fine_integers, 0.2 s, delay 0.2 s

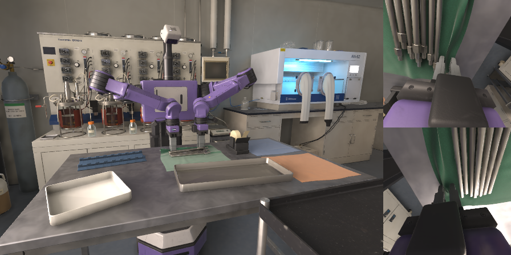R 354 -41 13, 0 0 -100, 100 -1 0, 15. L 357 108 13, 0 0 -100, -100 0 0, 15. Base. Camera 1364 -243 330, -94 28 -20, 29 96 0
35442,-4144,1317,-22288,-22093,-8,1534,35654,10785,1321,22214,-22149,21,1523,0,0,0

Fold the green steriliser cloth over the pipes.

35945,-4214,1011,-22274,-22120,-14,779,36191,10871,1109,22200,-22152,43,755,-9,1,0
